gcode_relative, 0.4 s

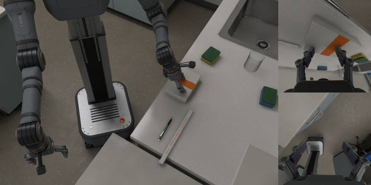R 641 -217 105, 0 0 -100, 0 -100 0, 106. L 397 403 57, 11 43 -90, -97 26 1, 70. Camera 1051 37 1079, -54 12 -83, 23 97 0

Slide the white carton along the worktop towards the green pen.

T1 G91 G1 X0.0 Y0.1 Z0.0
T2 G91 G1 X18.3 Y-54.1 Z-0.2 A-3.4 B1.0 C-0.3 S69.1
